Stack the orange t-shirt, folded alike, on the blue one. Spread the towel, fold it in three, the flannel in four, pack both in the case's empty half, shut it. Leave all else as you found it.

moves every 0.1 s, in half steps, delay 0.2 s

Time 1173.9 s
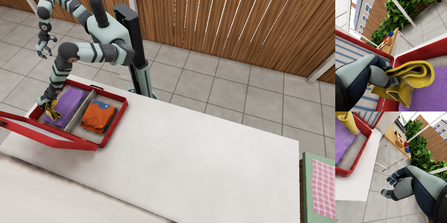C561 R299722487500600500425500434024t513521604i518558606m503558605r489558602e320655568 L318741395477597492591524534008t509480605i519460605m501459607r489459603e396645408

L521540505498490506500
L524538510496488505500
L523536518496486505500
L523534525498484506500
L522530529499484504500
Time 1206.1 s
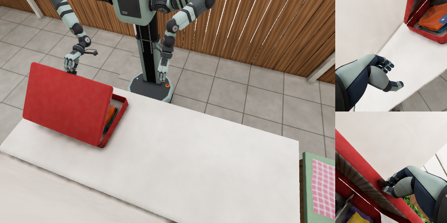C561 R369695428474569432475428436004t513527605i518544606m503545605r490545601e356623508 L499703424500600500528500596044t513489604i518432605m503432605r490432602e558628485

hold
R500500506501500498500
hold
hold
hold
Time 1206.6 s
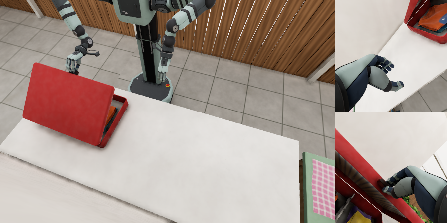C561 R370697429474568431476427437004t513527605i518544606m503545605r490545601e358623507 L499703424500600500528500596044t513489604i518432605m503432605r490432602e558628485

R499500504
R499500502 B498500500
R498500499 B497500500
R497500497 B496500500
R497500495 B495500500
R496500492 B493500500
R495500490 B492500500
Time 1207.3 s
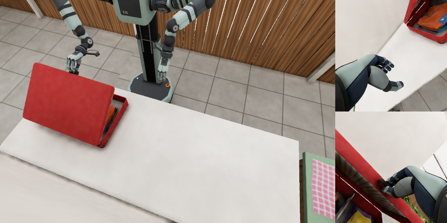C561 R370697429474568432476427436004t513527605i518544606m503545605r490545601e358624508 L499703426500600500528500596044t513489604i518432605m503432605r490432602e558628487

R494500487 B491500500
R494498485m501495498r500499500 B490500500
R492498485 B490501500
R493498483 B489501500
R494498481 B488500500
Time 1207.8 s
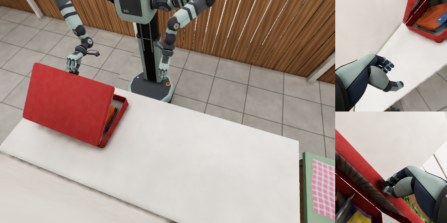C561 R370697429474568432476427436004t513527605i518544606m504545605r490545601e360625512 L501703430500600500528500596044t513489604i518432605m503432605r490432602e559628491

R492500478 B486500500
R491500478m500496498 B486500500
R491500476 B485500500
R492498474 B485500501
R490498473 B484501501
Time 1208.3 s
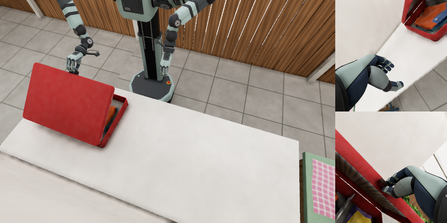C561 R370697429474568432476427436004t513527605i518544606m504545605r490545602e363627516 L503703436500600500528500596044t513489604i518432605m503432605r490432602e561628498

R490498473 B483501500
R492500472 B483500500
R492500472 B483500500
R491500472 B483500500
R491498472 B482500500
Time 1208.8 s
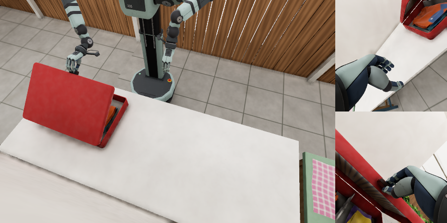C561 R370697429474568432476427436004t513527605i518544606m504545605r490545602e367630522 L506703444500600500527500596044t513489604i518432605m503432605r490432602e564628506

R491498472 B482500500
R491498472 B482501500
R491498472 B482501500
R491500472 B482500500
R492498472 B482500500
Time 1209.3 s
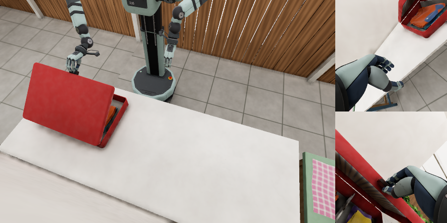C561 R370697429474568432476427436004t513527605i518544606m504545605r490545602e372633528 L508703453500600500528500596044t513489604i518432605m503432605r490432602e567628515

R491498472 B483500500
R492498474t504532484i498483493m500497499 B483501500
R492498474 B484500500
R491498476 B484500500
R491498476 B485500501
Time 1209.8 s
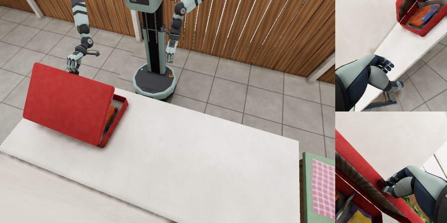C561 R370697430474568432476427436004t513527605i518544606m504545605r490545602e377638533 L511703462500600500528500596044t513489604i518432605m503432605r490432602e570628524

R491498478 B485501501
R492498478 B486501500
R494498481 B487500500
R496498482 B488500500
R495498484 B489500500
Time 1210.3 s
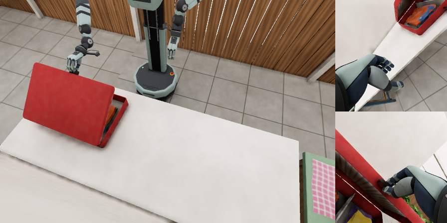C561 R370697430474568432476427436004t513527605i517544606m504545605r490545602e383643538 L514703469500600500527500596044t513489604i518432605m503432605r490432602e572628531

R494498485 B489500500
R496498488 B490500500
R495498490 B492500500
R496498492 B493500500
R496498492 B494500500
